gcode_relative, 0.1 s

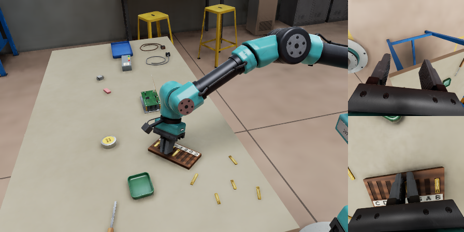R 850 -35 37, 18 26 -95, 80 -59 -1, 8. L 518 428 154, 32 14 -94, 95 -11 30, 59. Camera 806 685 668, 1 -82 -57, -100 2 -5

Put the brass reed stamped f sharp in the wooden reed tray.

T1 G91 G1 X0.2 Y0.1 Z-0.6 A-0.6 B0.6 C0.3 S0.1
